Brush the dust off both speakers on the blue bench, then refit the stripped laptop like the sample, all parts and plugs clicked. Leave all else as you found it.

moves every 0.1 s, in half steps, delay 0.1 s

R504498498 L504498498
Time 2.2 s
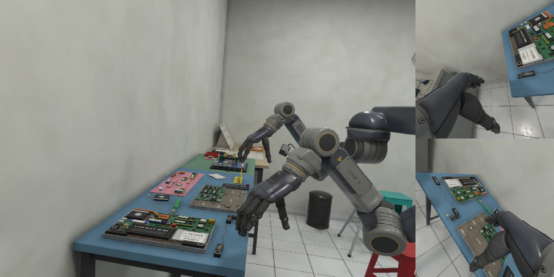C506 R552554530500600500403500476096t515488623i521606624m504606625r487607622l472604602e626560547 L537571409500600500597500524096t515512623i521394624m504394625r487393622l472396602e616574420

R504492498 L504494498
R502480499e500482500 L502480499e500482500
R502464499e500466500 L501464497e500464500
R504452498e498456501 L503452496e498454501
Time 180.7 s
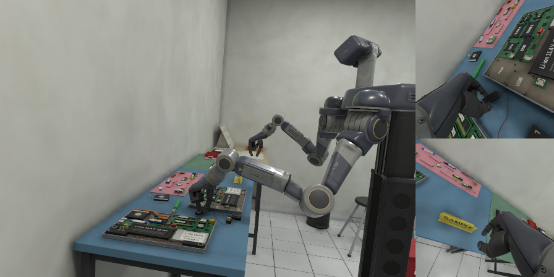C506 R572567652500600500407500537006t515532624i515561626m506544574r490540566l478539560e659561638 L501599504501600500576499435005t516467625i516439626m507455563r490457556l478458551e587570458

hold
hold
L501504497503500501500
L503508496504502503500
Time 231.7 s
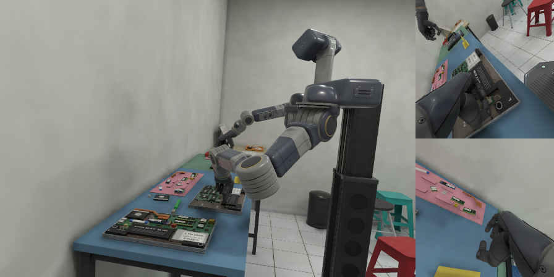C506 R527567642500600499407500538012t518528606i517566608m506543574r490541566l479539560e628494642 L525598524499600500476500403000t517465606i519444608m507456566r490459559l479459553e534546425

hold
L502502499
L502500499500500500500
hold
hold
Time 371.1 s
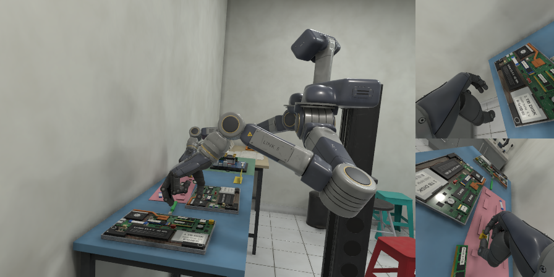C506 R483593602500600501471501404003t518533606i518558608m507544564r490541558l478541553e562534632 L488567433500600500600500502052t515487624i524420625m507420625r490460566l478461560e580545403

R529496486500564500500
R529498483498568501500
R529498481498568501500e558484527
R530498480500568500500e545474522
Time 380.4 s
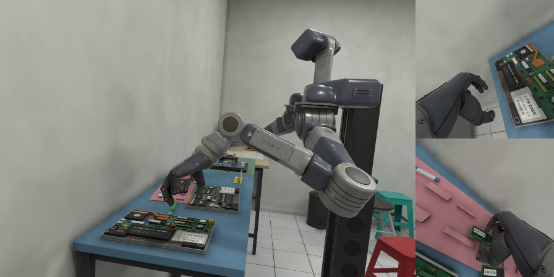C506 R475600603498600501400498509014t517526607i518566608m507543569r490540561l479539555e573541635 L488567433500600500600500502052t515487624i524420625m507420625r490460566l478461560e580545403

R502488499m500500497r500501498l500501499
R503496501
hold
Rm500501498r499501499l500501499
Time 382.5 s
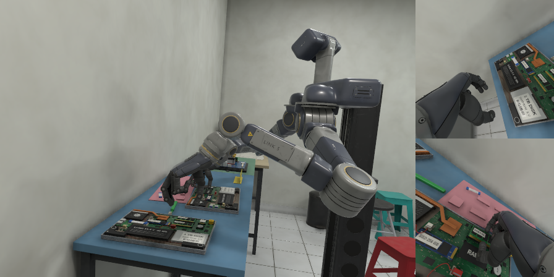C506 R497599570498600491401499514014t517526607i518566608m507544564r490542558l478541553e577552631 L488567433500600500600500502052t515487624i524420625m507420625r490460566l478461560e580544403

R501514502
R500512500
R503508501
R503508501
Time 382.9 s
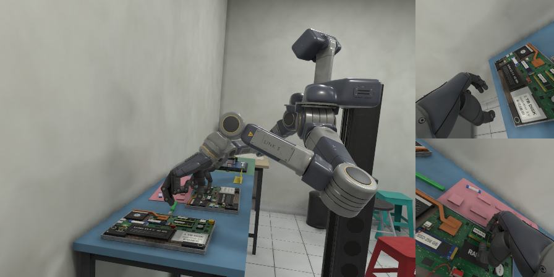C506 R497602570498599490401500515014t517526606i518566608m507544564r490542558l478541553e578553630 L488567433500600500600500502052t515487624i524420625m507420625r490460566l478461560e580544403

R501508502499500498500
hold
R503506501
hold
Ri500496499r500501499
Rt500501500i500499500r500500499
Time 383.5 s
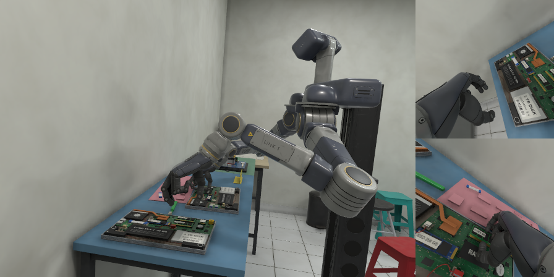C506 R497602570498599490401500515014t517526607i517567608m507544564r490542558l478541552e578553630 L488567433500600500600500502052t515487624i524420625m507420625r490460566l478461560e580544403

Rt500499500i500501500r500499500
Rt500497500i500502500r500500501
Rt500496500i500504500
Ri500503500
R503498501
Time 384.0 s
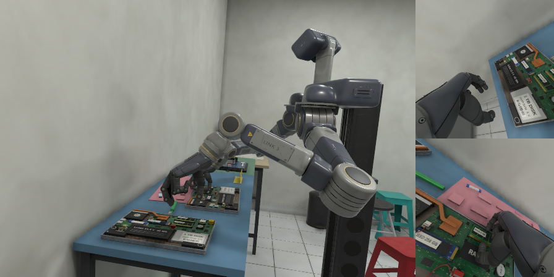C506 R497603570499599490401500515018t517523606i518569607m507544564r490542558l479541552e578553630 L488567433500600500600500502052t515487624i524420625m507420625r490460566l478461560e580544403

R503482501
R503464501t499498501
R503456501t499500500m500499503r500500502l500499502e489478510
R503458501i499501500m500500506r500500503l501498503e487478509
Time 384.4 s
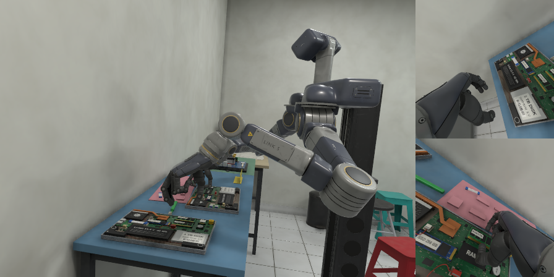C506 R497596570499599490401500515020t517522607i518570607m507544565r490542559l479541553e577551631 L488567433500600500600500502052t515487624i524420625m507420625r490460566l478461560e580544403

R502472499t500501500m500500506r500500504l500499505
Rm500500506
Rm500500504r500500502l500500503
R501498502m500500503r500500502
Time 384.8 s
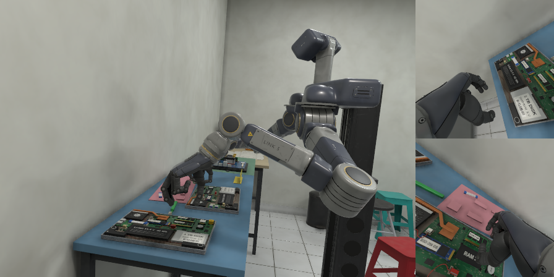C506 R497593570499599490401500515020t517523607i517571607m507544573r490542563l478539558e575549632 L488567433500600500600500502052t515487624i524420625m507420625r490460566l478461560e580545403

Rl501500502
hold
Rr500499501
Rt513507503i499508504m499500506r500499501
Rt536525500i500529510m498510532r500497515l500499506
Rt548544489i502553502m497553551r497522547l496507528
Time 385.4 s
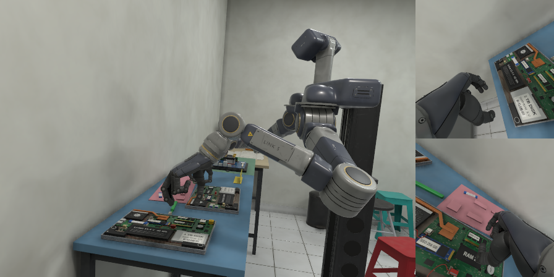C506 R497593570499599490401500515019t519524608i516573609m506544575r490541565l479539560e575549632 L488567433500600500600500502052t515487624i524420625m507420625r490460566l478461560e580545403

Rt537557475i508558487m498597529r492572550l488539543
Rt508558466i508541481m500597494r493602515l479576523
Rt489541475i508516489r496581485l484574497
Rt490519488i504504496m501511492r500529486l494537489
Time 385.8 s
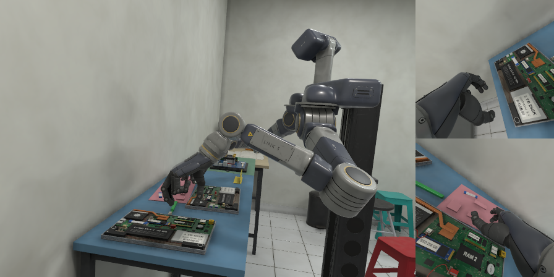C506 R497593570499599490401500515035t569591581i523640601m504643612r483623614l461594603e575549632 L488567433500600500600500502052t515487624i524420625m507420625r490460566l478461560e580545403

Rt495502501i499490509m500493506r500504497l500509493
Rt497485511i492462524m499454520r501478514l501494504
Rt488471514i491431527m500413500r504429509l506466512
Rt475459507i495420513m502412467r507407474l515431495
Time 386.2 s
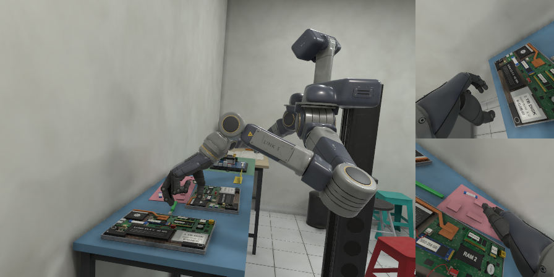C506 R497593570499599490401500515018t559598580i522628611m504634617r483633608l460614593e575549632 L488567433500600500600500502052t515487624i524420625m507420625r490460566l478461560e580545403

Rt468458495i499444501m503444452r506432452l516433468
Rt476470492i501474496m502482467r503473457l505460458
Rt486485496i500495499r501496483l505490474
Rt495495498i501497499m500499494r500499493l504500493
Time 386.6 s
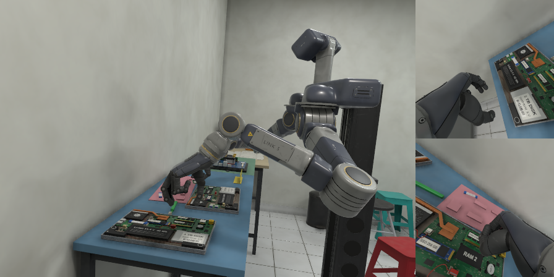C506 R497593570499599490401500515000t528550583i516552626m506544580r490541574l474538570e575549632 L488567433500600500600500502052t515487624i524420625m507420625r490460566l478461560e580545403

R503498501499496503500t498498499i500497499r500500496l502501496
R503490501498478505500t498498499
R505482502496458506500t498499499
R505480502496444509500r500500499l500500499e531456536
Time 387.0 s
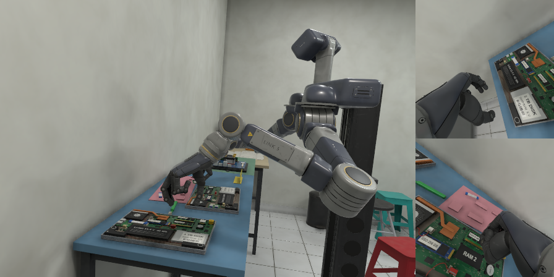C506 R497592570498599489400499508000t522545581i517549625m506543574r490540567l478539560e577548633 L488567433500600500600500502052t515487624i524420625m507420625r490460566l478461560e580545403

R505484502496438513500e529448535
R504486503496442513500
R504490503495450512500
R502500504497470508500
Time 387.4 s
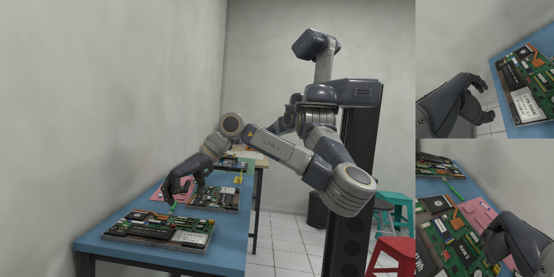C506 R498588570495599485407490465000t521545581i517548625m506543574r490540566l478539559e583538640 L488567433500600500600500502052t515487624i524420625m507420625r490460566l478461560e580544403

R501510502500488504500
R504512498498496501500
R504508498
R503504501
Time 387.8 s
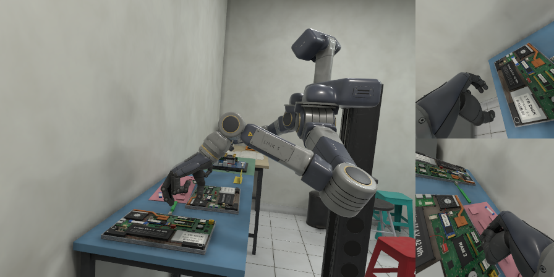C506 R498590570494598482413486452000t521545581i517548625m506543574r490540566l478539559e584537641 L488567433500600500600500502052t515487624i524420625m507420625r490460566l478461560e580544403

hold
hold
hold
R502522499
